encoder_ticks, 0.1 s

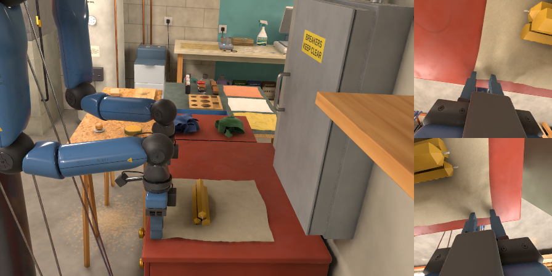R joints -3 -11 110 0 -98 3, 366 -201 933, 0 0 -100, 1 -100 0, 31. L joints -30 -4 103 0 -99 30, 365 54 934, 0 1 -100, 0 -100 -1, 31. Torso joints 845. Base. Camera 417 -979 1530, 7 91 -40, 100 -5 6
2016,1921,3297,2051,928,2077,31,1710,1998,3223,2046,919,2386,31,845,0,0,2048

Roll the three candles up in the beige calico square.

2016,1922,3291,2051,933,2076,28,1710,1999,3218,2046,924,2385,31,845,0,0,2048
